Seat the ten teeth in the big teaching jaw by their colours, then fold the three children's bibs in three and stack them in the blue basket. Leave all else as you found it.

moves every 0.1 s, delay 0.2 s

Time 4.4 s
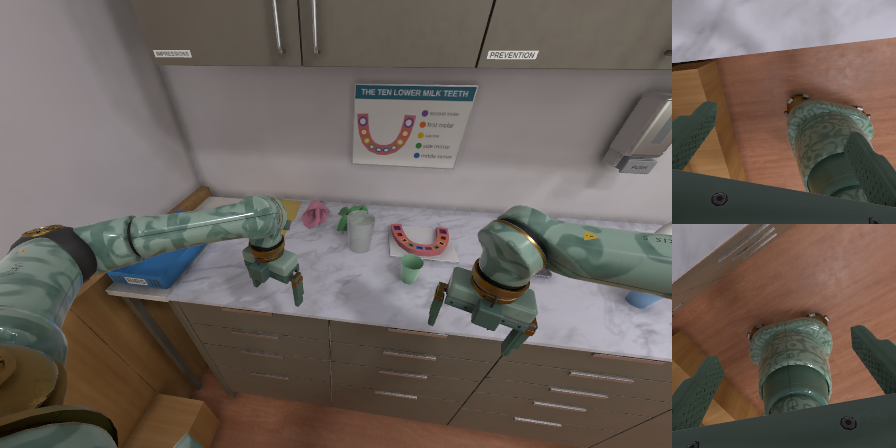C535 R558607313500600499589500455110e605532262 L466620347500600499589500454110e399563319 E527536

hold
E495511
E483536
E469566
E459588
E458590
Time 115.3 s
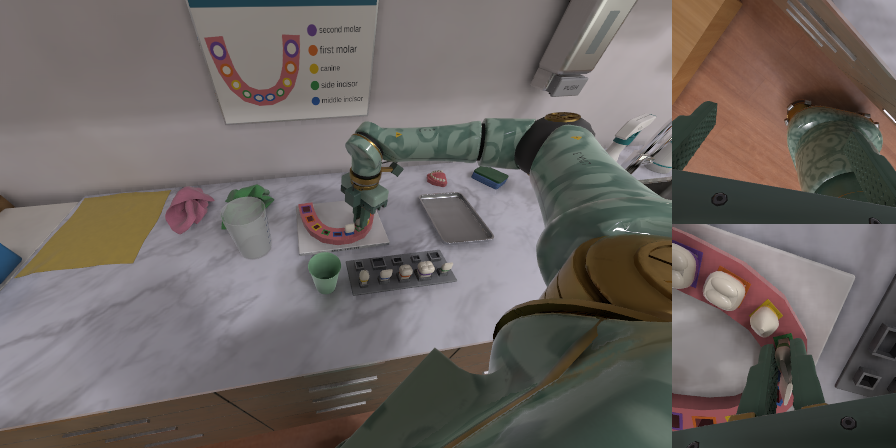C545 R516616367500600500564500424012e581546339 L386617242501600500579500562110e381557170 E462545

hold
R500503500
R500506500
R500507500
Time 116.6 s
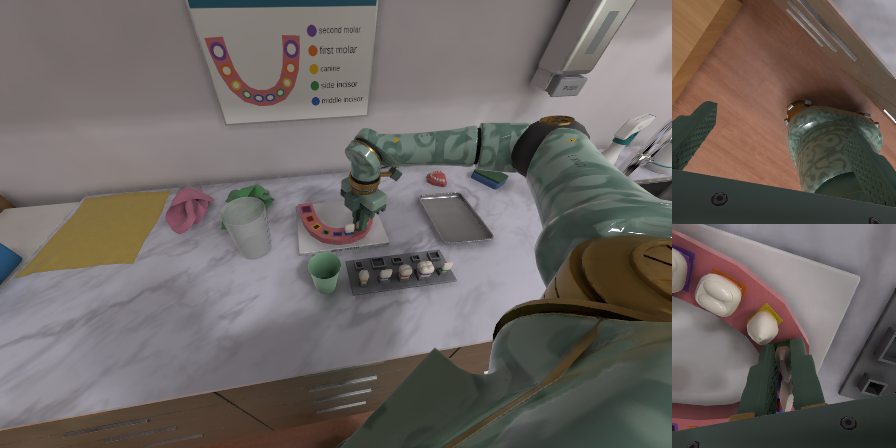C545 R516619368500600500564500423023e581547340 L386617243501600500579500562110e381557171 E462545

hold
hold
hold
hold
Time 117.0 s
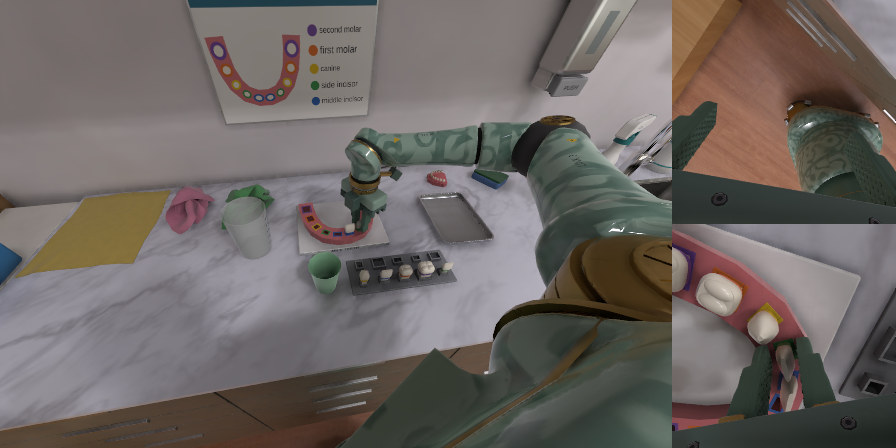C545 R516619368500600500564500423022e581547340 L386617243501600500579500562110e381557171 E462545

hold
R501490499
R501480499
R502471495500502500500
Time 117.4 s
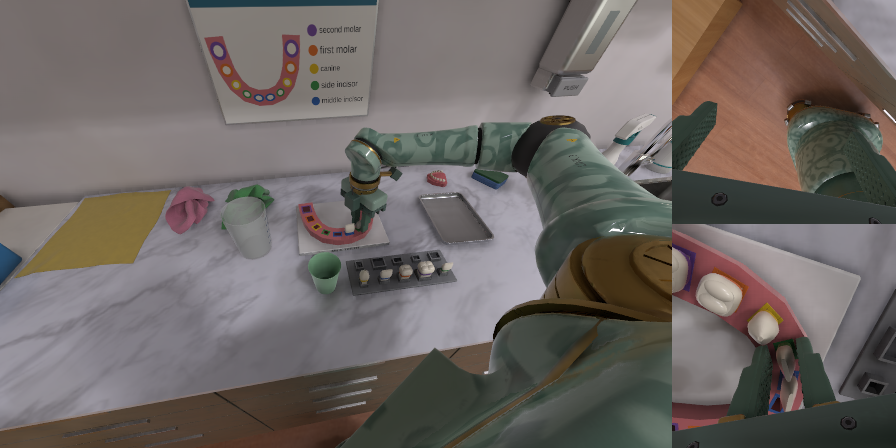C545 R516618367500600500564500423022e581547339 L386617242501600500579500562110e381557170 E462545

R504470488500504500503
R507479477500509500500
R511492467500514500503
R513499462500516500500
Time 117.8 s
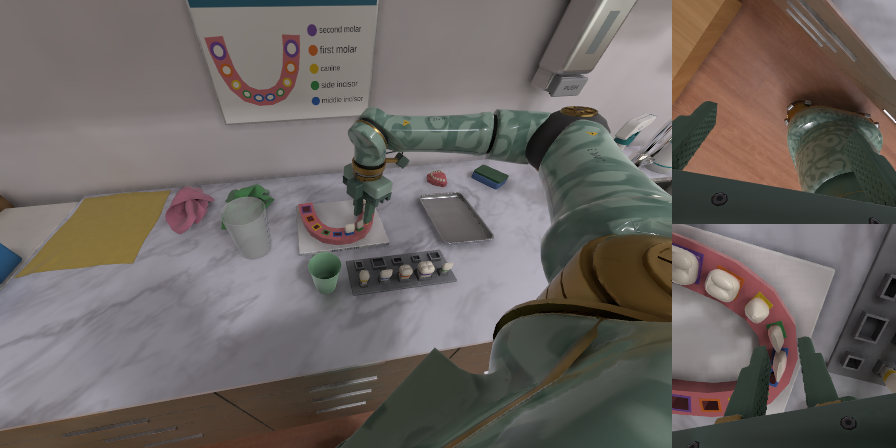C545 R517607362499600500558501419025e585543338 L386617242501600500579500562110e381557171 E462545

R514500461499517500500
R513500461499517500500
R513501461499517500504
R513502462499516500500
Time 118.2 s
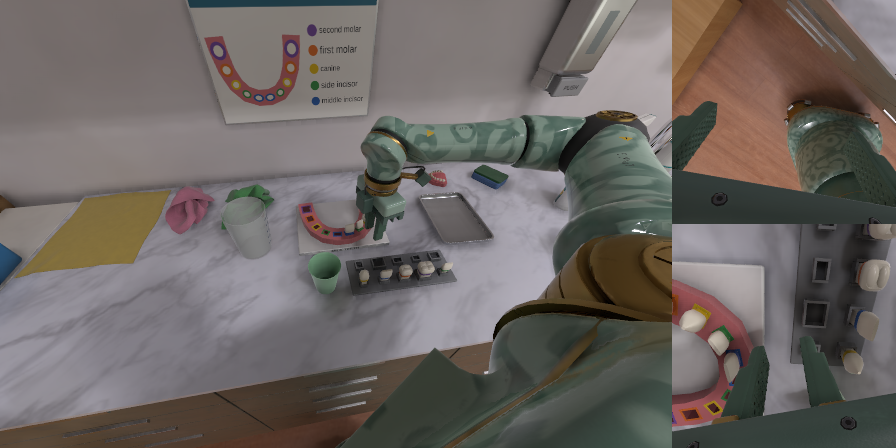C545 R523606346500600501537501407028e594543332 L386617242501600500579500562110e381557171 E462545

R512506464499515500500
R508519475500510500500
R505530486500505499500
R502531495
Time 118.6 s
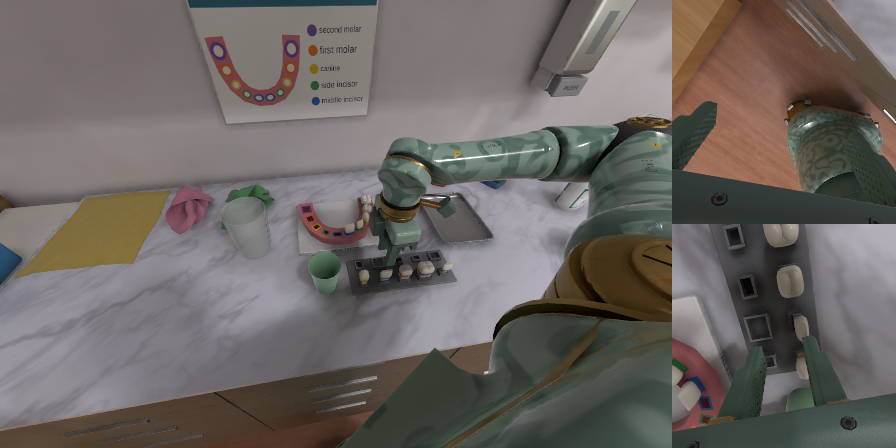C545 R527608333499600500518501402032e599543329 L386617243501600500579500562110e381557171 E462545

R501524499
R500513500
hold
R500500499500500501500
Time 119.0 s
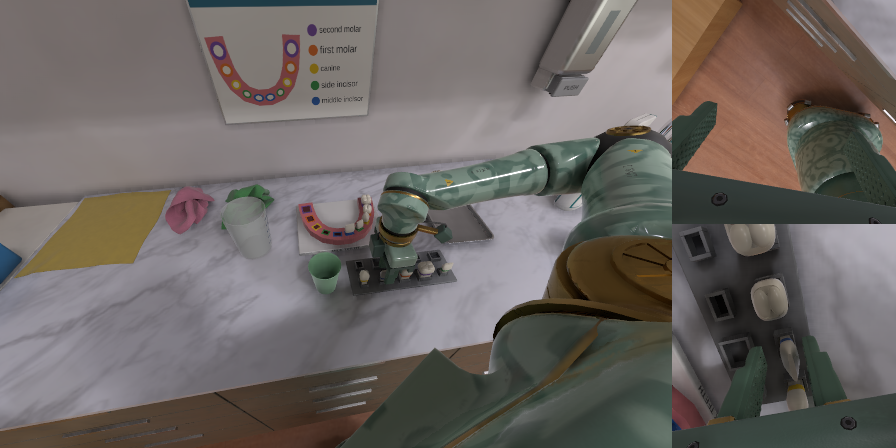C545 R528620331500600500515500401032e598547329 L386617242501600500579500562110e381557170 E462545

hold
hold
R500499500500500500492
hold
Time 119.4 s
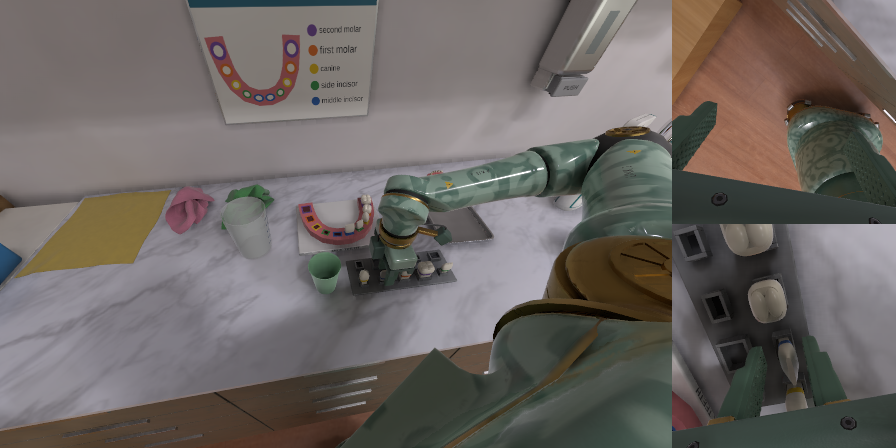C545 R528621331500600500515500401032e598547329 L386617242501600500579500562110e381557171 E462545

R500499500500500500492
hold
R501500500500500500493
hold
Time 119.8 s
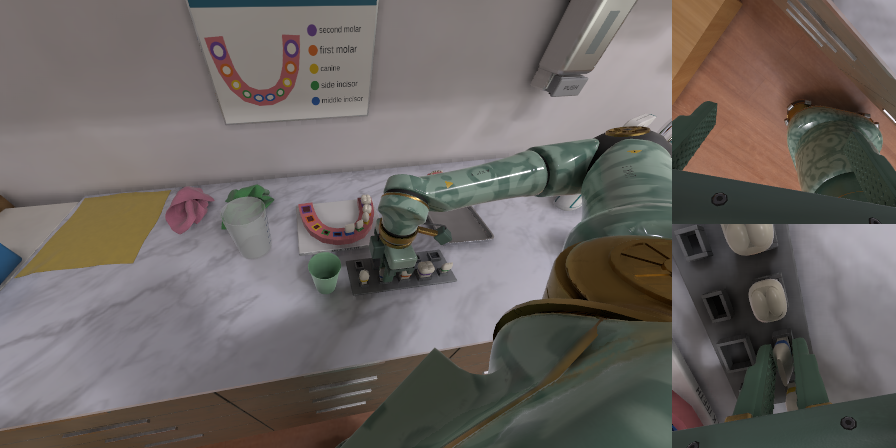C545 R528620331500600500515500401016e598547329 L386617242501600500579500562110e381557171 E462545

R501500500500500500495
hold
R500500500500500500495
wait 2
R500490500
R500479500
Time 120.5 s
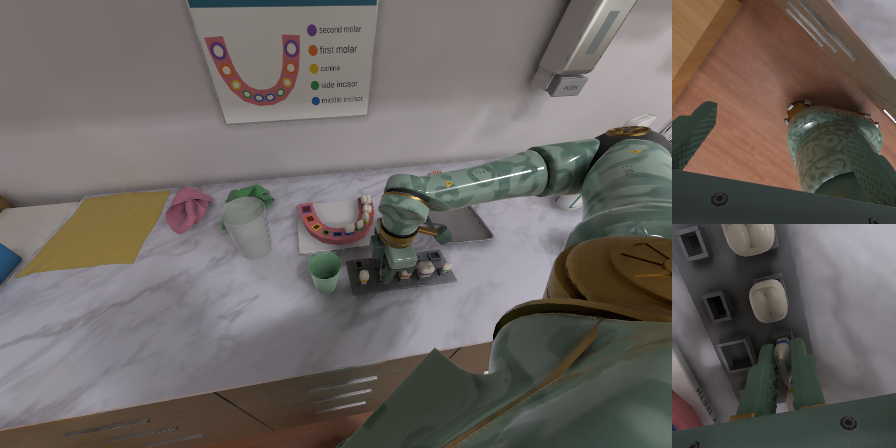C545 R528620331500600500515500401013e598547329 L386617243501600500579500562110e381557171 E462545

R500467499
R499461501
R492464509500501499500
R484473518500503499500e483493514
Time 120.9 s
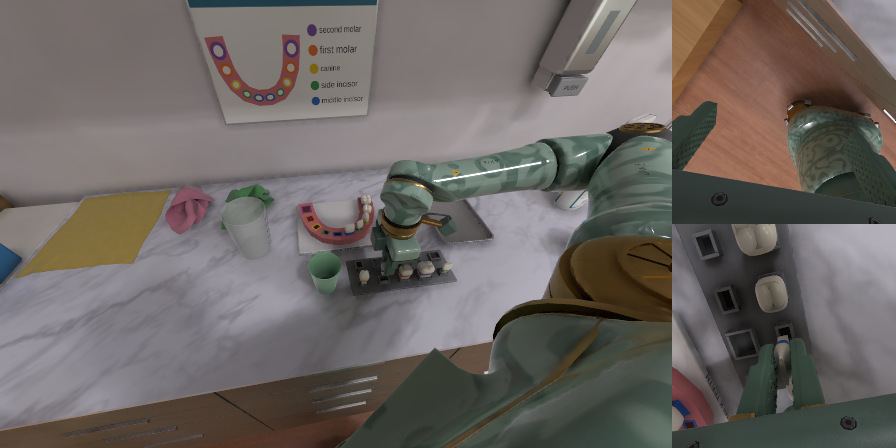C545 R528610331499600500516501401013e600544328 L386617242501600500579500562110e381557171 E462545

R476485526499503500500
R473495532500503500500
R472500533500504500500
R471500533501504501500
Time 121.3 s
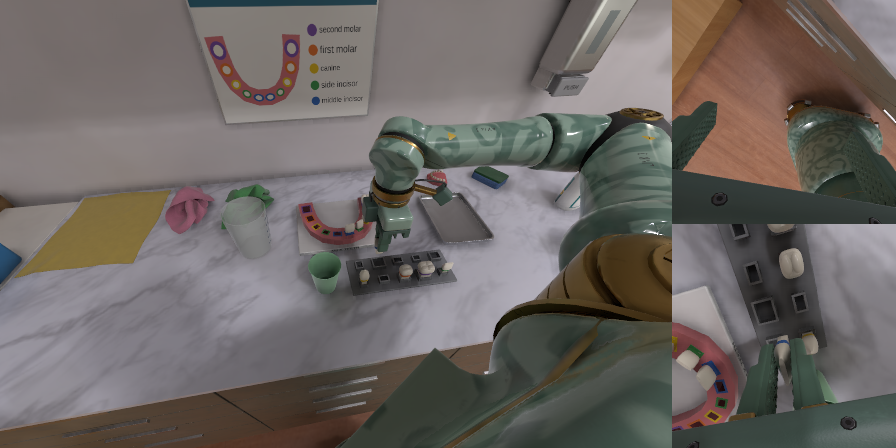C545 R521600339500600499512499401013e591542334 L387617242501600500579500562110e381557170 E462545

R471499533501504501500
R472501533501503500500
R475510529501503500500
R480519523
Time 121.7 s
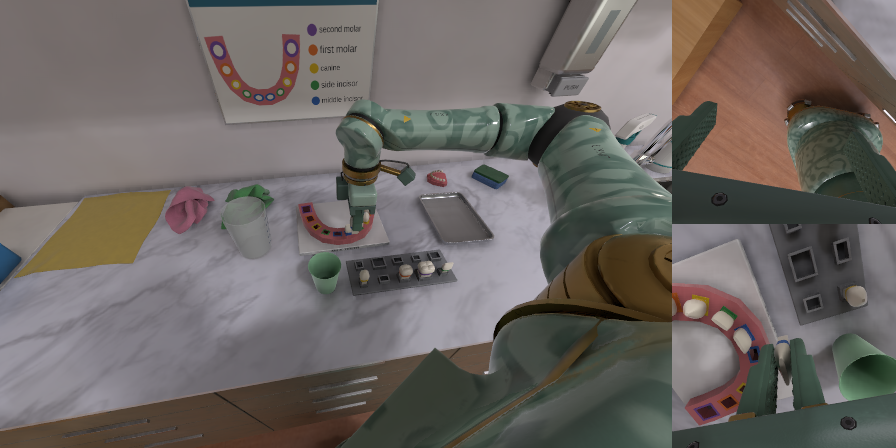C545 R508600354500600499506499400013e578542341 L387617242501600500579500562110e381557170 E462545

R489524513501501501500
R496523505
R500515500
hold
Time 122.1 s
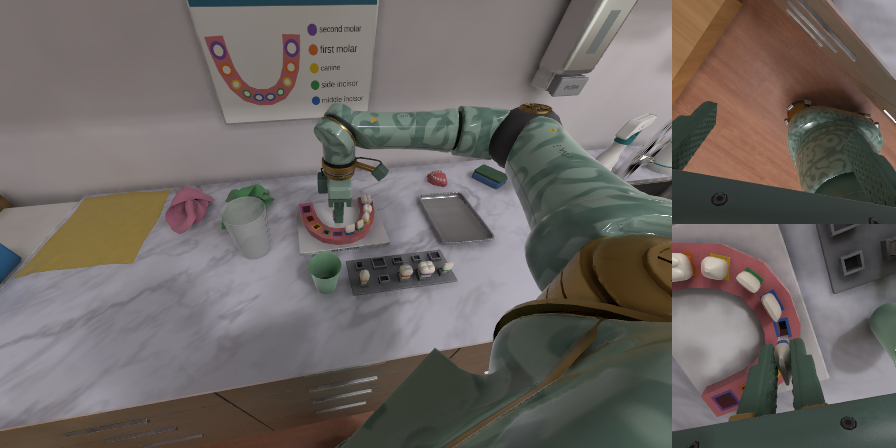C545 R501607361500600500504500400013e571545343 L387617242501600500579500562110e381557170 E462545

hold
R501500500
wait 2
R500502500500502500500
R500504500500503500500
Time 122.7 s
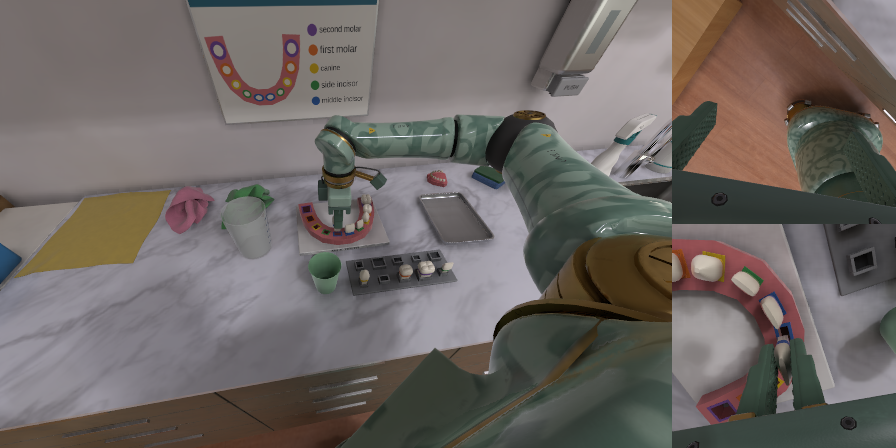C545 R501611362500600500504500400013e571547343 L386617242501600500579500562110e381557170 E462545

R501505500500502500500
R501506500
R500506500
R500505500
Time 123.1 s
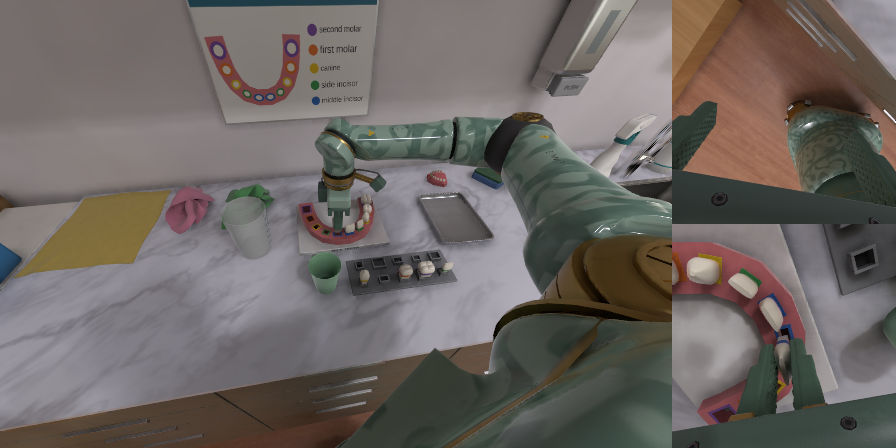C545 R501613362500600500501500400013e571548343 L387617242501600500579500562110e381557170 E462545

R500505500
R500505499
R500503499
hold
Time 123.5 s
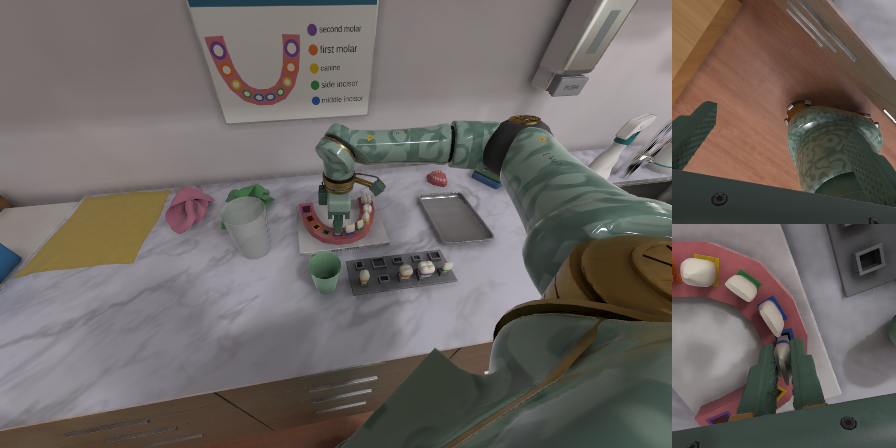C545 R501615362500600500501500400013e571549343 L387617242501600500579500562110e381557170 E462545

hold
hold
hold
R500503500
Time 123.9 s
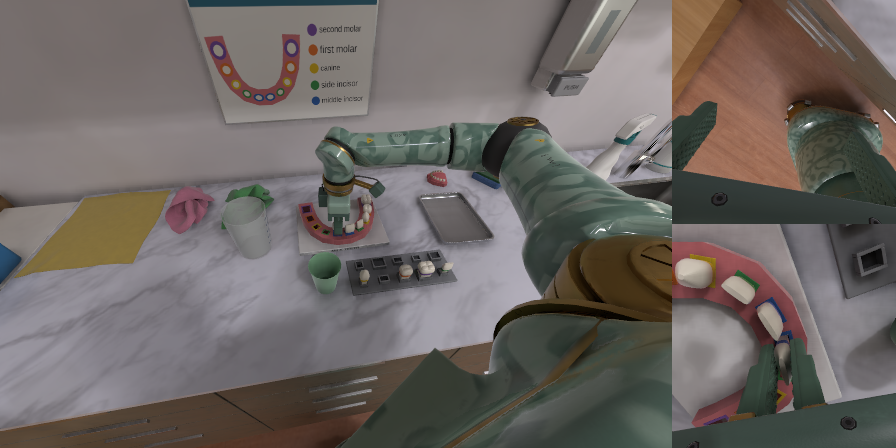C545 R501616362500600500501500400013e571549343 L387617242501600500579500562110e381557170 E462545

R500506500
R500507500
R500506500
R500505500
R500504500
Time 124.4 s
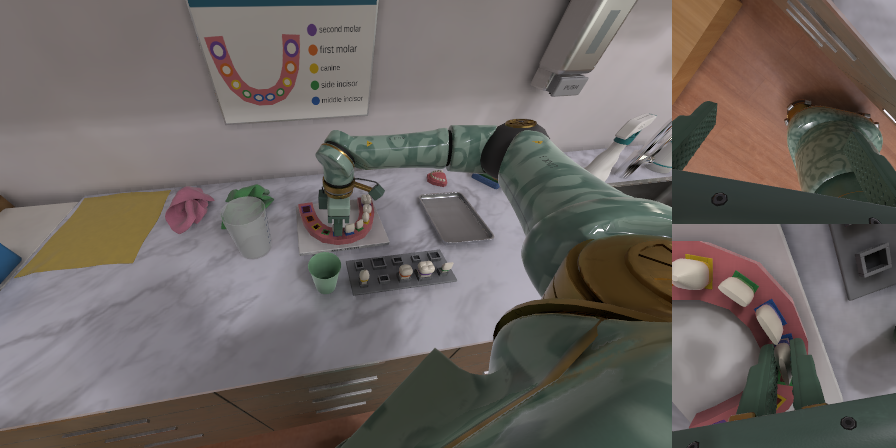C545 R501618362500600500501500400013e570550343 L386617242501600500579500562110e381557170 E462545

R500504500
hold
hold
R500502500500500500510
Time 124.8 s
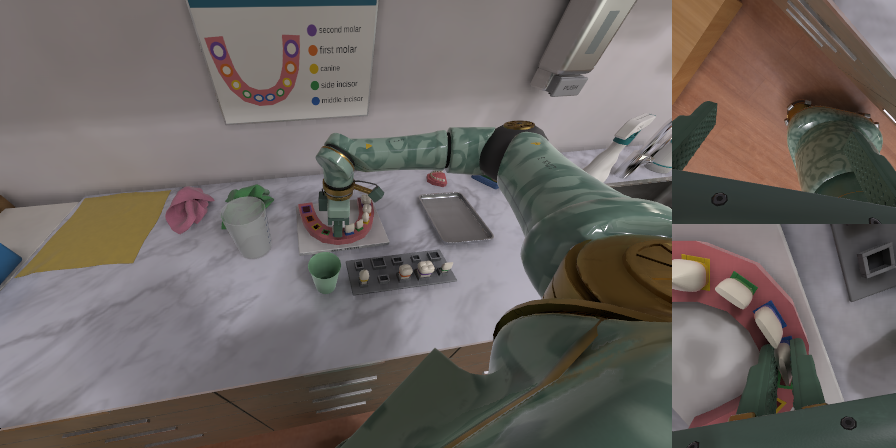C545 R501619362500600500501500400013e570551343 L386617243501600500579500562110e381557171 E462545

R500500500
R500499500
hold
hold
hold
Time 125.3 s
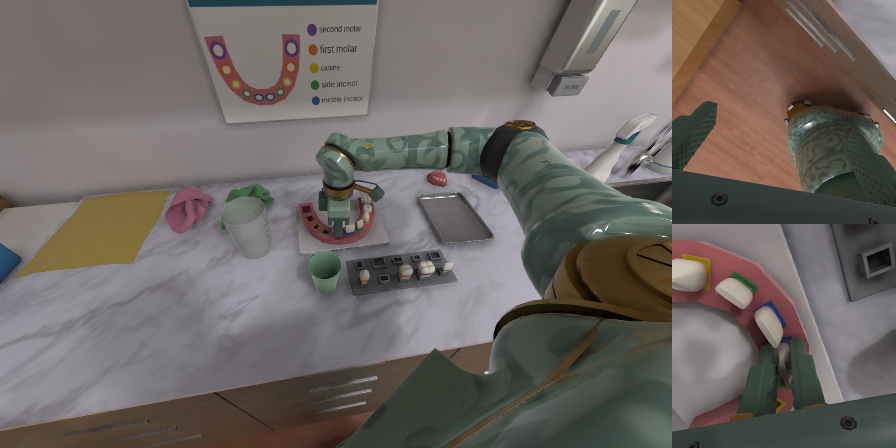C545 R501619362500600500501500400023e570550343 L387617242501600500579500562110e381557170 E462545

hold
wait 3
R501490500
R502480499
R506471497
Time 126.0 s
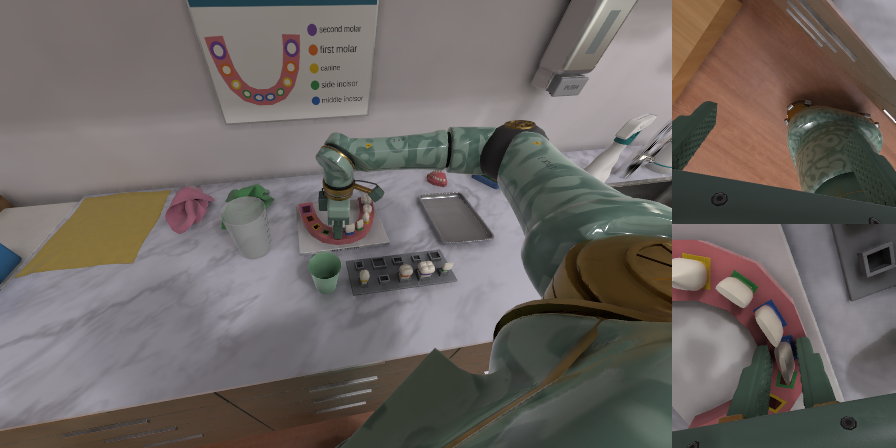C545 R501618362500600500501500400023e570550343 L387617242501600500579500562110e381557170 E462545

R512469494500499500503
R523480490500498500500
R533493486
R539499484499498499500
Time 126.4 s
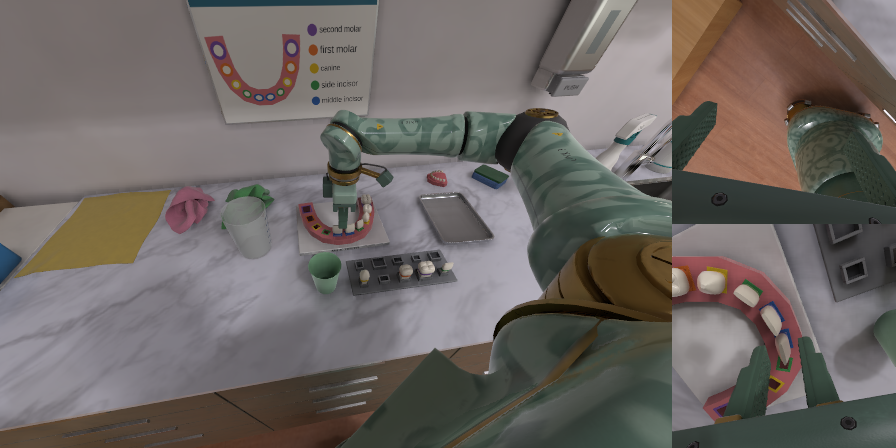C545 R507606360499600501502501400026e577545341 L387617242501600500579500562110e381557170 E462545

R540500484499497499500
R539500484500497500500
R538500483500497500503
R538500483
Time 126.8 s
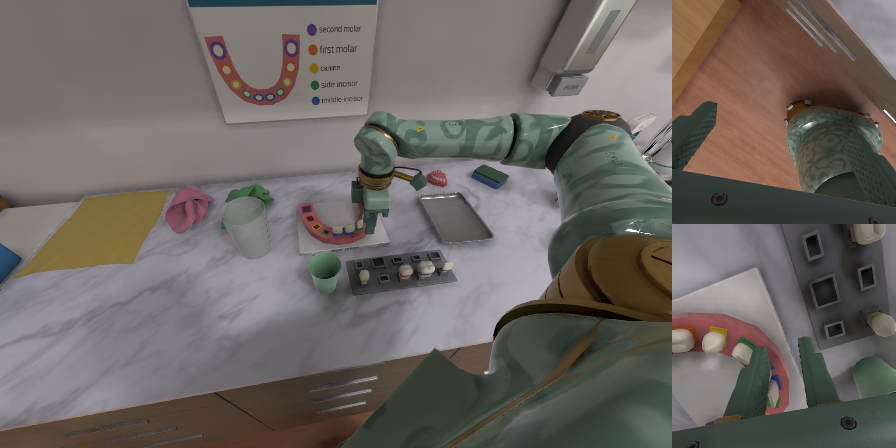C545 R521606354500600500505500400026e589544336 L387617242501600500579500562110e381557170 E462545

R539500484499498499503
R539500484499497499500
R539499484500497500500
R539499483500498500500
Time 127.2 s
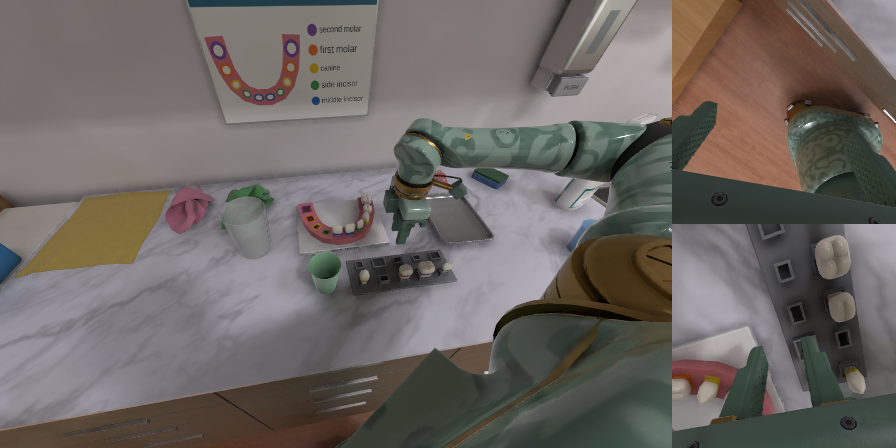C545 R540606346500600500510500400030e607541321 L386617242501600500579500562110e381557170 E462545

R539500483500498499500e525495463
R539502484500497499500e524495460
R536506485499497500503e519495462
R526518489e511497476
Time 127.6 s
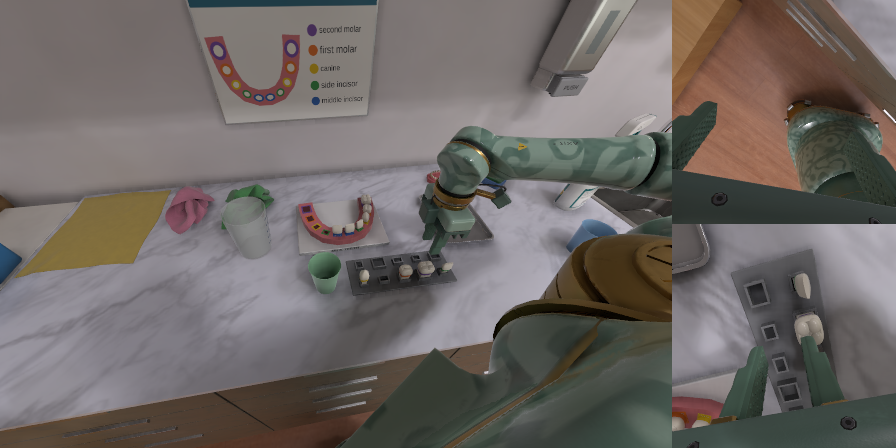C545 R554607340500600501513501401030e616539309 L386617243501600500579500562110e381557171 E462545

R515530494e503502492
R506530499
R502524499
R500513499
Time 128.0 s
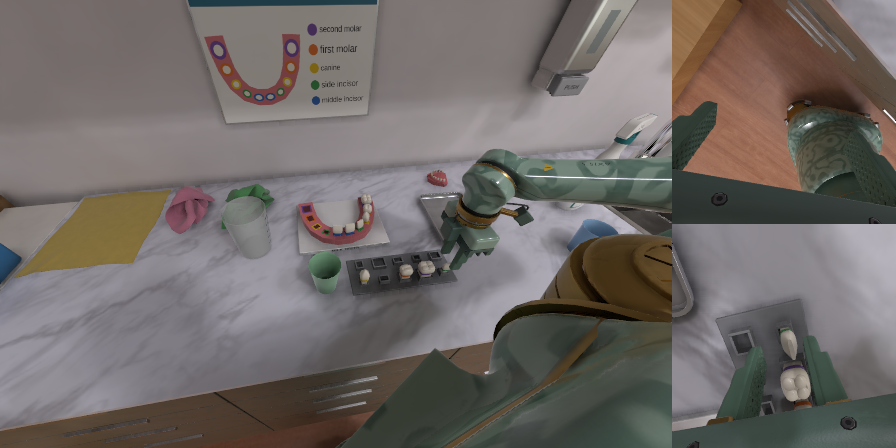C545 R564617336500600500515500401033e621538298 L387617242501600500579500562110e381557170 E462545

hold
hold
hold
R500500500501500500492
hold
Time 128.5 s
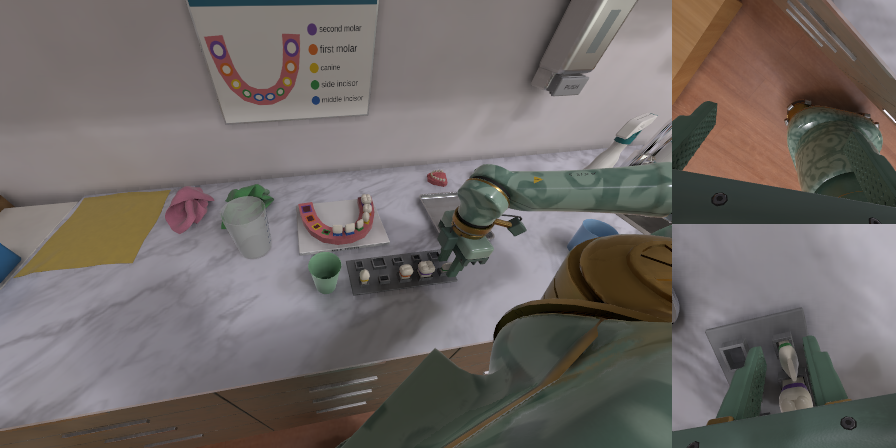C545 R564620336500600500515500401033e621538300 L387617242501600500579500562110e381557170 E462545

R500499500500500500492
hold
R500500500500500500492
hold
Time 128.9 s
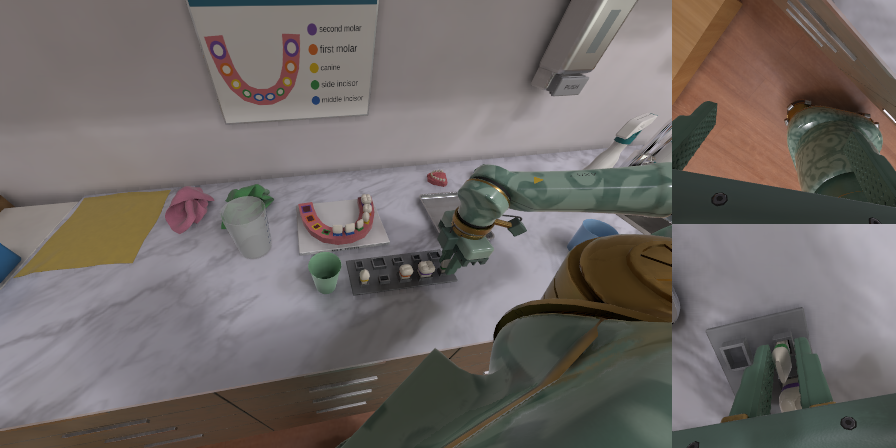C545 R564620336500600500515500401020e621538300 L387617242501600500579500562110e381557170 E462545

R501500500500500500495
hold
R500500500500500500495
hold
hold
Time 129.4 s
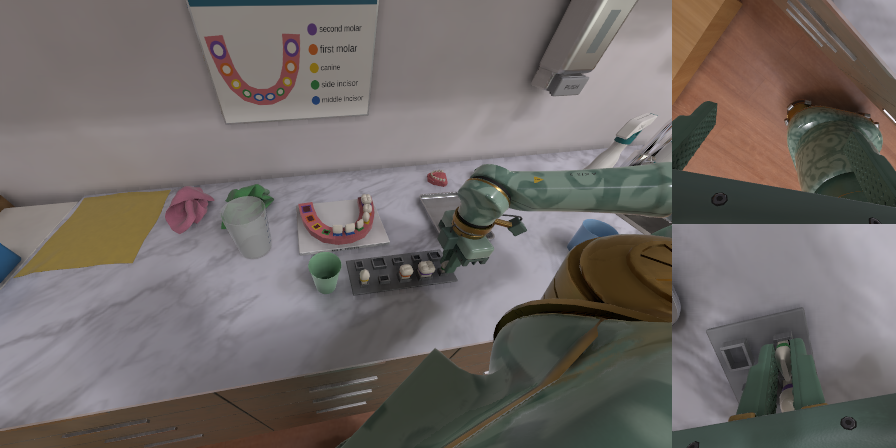C545 R564620336500600500515500401013e621538300 L387617242501600500579500562110e381557170 E462545

R500490500
R500479500
R500468499
R499462500
R490465503500502500500e498502504
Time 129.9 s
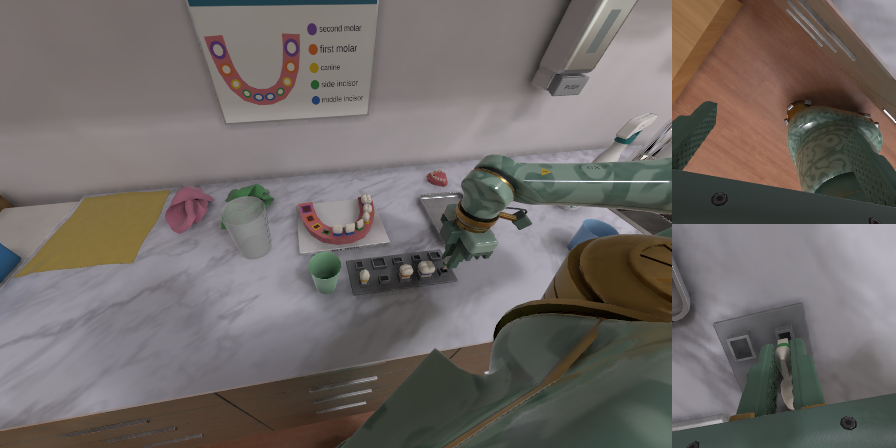C545 R564614336500600500515500401013e621538298 L387617242501600500579500562110e381557170 E462545

R480472507500505500500
R469484512499507500500
R463495515499508500500
R459500516500508500500
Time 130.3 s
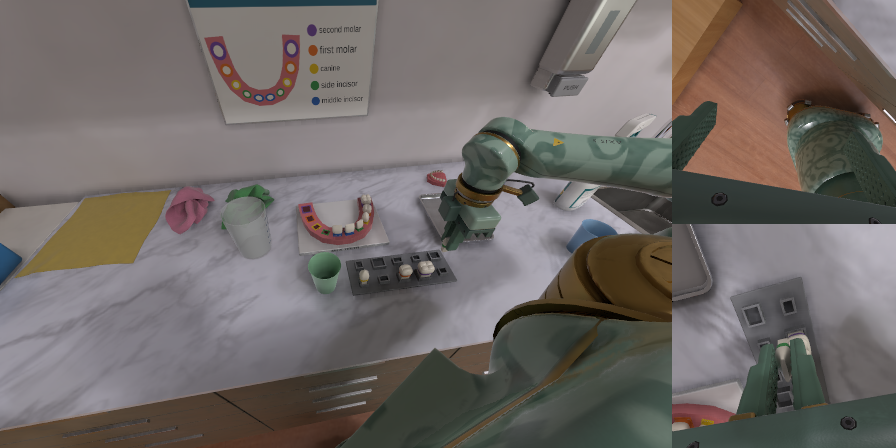C545 R556601339500600500509500400013e619538304 L386617243501600500579500562110e381557171 E462545

R460500515501509500500
R460499515501509501500
R460499515500509501500
R460500515500509501500
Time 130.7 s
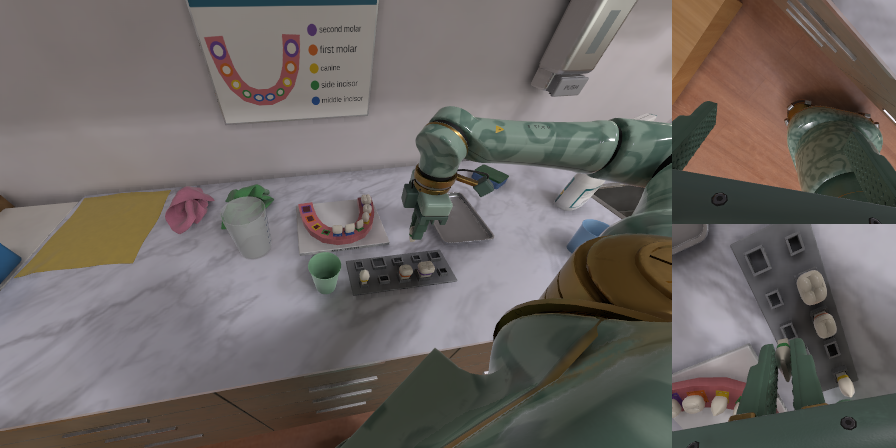C545 R539601346500600500496500400013e607541321 L386617242501600500579500562110e381557171 E462545

R460500515501509500500
R461499515501508500500
R461499515500508501500e463502523
R461499515500509501500e464501520
